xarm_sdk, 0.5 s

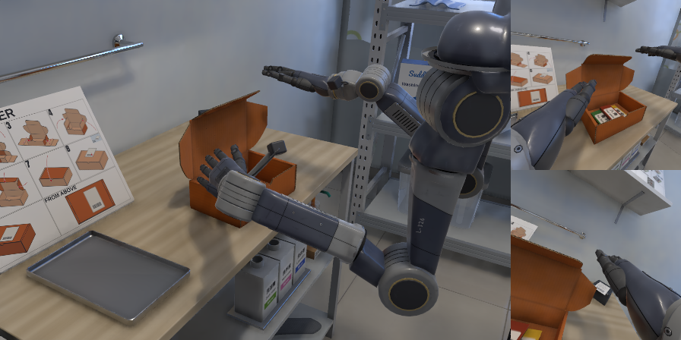R 554 -140 973, 62 17 -76, 78 -22 59, 27, tips 55 104 74, 26 139 103, 4 153 102, -18 145 97, -40 123 85. L 474 143 887, 4 -75 -66, -93 22 -30, 30, tips 56 -104 74, 27 -143 96, 4 -153 102, -18 -144 98, -40 -123 85. Base. Camera -29 936 1372, 47 -77 -43, -85 -53 2
right.set_servo_cartesian([553.5, -139.9, 972.9, 142.3, -15.4, 86.1])
right.set_gripper_position(239)
right.move_thumb(55.0, 104.1, 74.4)
right.move_index(26.2, 138.8, 102.6)
right.move_middle(4.3, 153.4, 101.7)
right.move_ring(-17.9, 145.2, 97.3)
right.move_little(-39.7, 122.7, 85.2)
left.set_servo_cartesian([474.1, 143.2, 887.4, -156.0, -43.4, -120.2])
left.set_gripper_position(263)
left.move_thumb(55.6, -103.6, 74.5)
left.move_index(27.0, -143.5, 96.5)
left.move_middle(4.1, -153.2, 102.3)
left.move_ring(-17.8, -144.4, 97.7)
left.move_little(-39.9, -123.3, 84.9)
base.move(0.0, 0.0, 0.0)

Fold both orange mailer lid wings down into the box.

right.set_servo_cartesian([566.5, -145.0, 978.4, 149.2, -34.4, 88.1])
right.set_gripper_position(248)
right.move_thumb(55.4, 103.7, 74.7)
right.move_index(26.2, 141.7, 98.6)
right.move_middle(4.2, 152.8, 102.3)
right.move_ring(-17.9, 144.8, 97.6)
right.move_little(-39.6, 122.8, 85.1)
left.set_servo_cartesian([501.2, 160.7, 927.3, -164.8, -62.5, -107.1])
left.move_thumb(55.8, -104.1, 74.5)
left.move_index(27.0, -143.6, 96.4)
left.move_middle(4.1, -153.4, 102.2)
left.move_ring(-17.4, -144.2, 97.9)
left.move_little(-39.6, -122.4, 85.6)
base.move(0.2, -0.2, 0.0)
